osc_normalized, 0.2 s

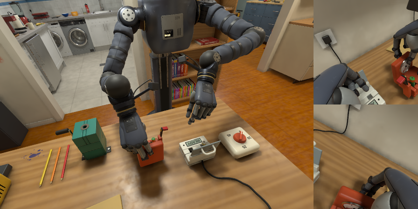R 647 -305 104, 1 17 -99, 100 -7 0, 16, tips 13 30 124, 24 60 125, 6 62 126, -10 43 56, -22 42 51. L 596 -128 140, 5 -40 -91, -94 28 -18, 14, tips 15 -26 125, 15 -67 126, 7 -43 74, -10 -40 66, -21 -39 59. Camera 922 -329 513, -75 19 -63, 30 95 -7

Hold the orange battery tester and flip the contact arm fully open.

[0.055, -0.072, -0.002, 0.001, -0.009, 0.230, 0.97, 0.007, 0.005, 0.000, 0.000, 0.000, 0.000, 0.000, 0.000, 0.000, 0.000, 0.000, 0.000, 0.000, 0.000, 0.000, -0.065, 0.271, 0.063, 0.158, -0.162, -0.020, 0.71, 0.000, 0.000, 0.000, 0.000, 0.000, 0.000, 0.000, 0.000, 0.000, 0.000, 0.000, 0.000, 0.000, 0.000, 0.000]
